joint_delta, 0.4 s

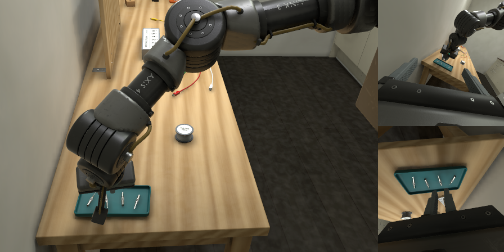R joints 84 -3 -127 51 -78 -4 -130, 623 -213 60, 12 -49 -87, 99 17 4, 16. L joints 39 36 -42 78 -42 32 -136, 602 138 185, 25 -96 -7, -95 -26 15, 110. Torso joints 799. Base. Camera 518 358 666, -10 -79 -60, -99 10 5

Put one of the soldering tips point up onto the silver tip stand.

R487469476437495530454500 L500500499498500501499500 B500500500
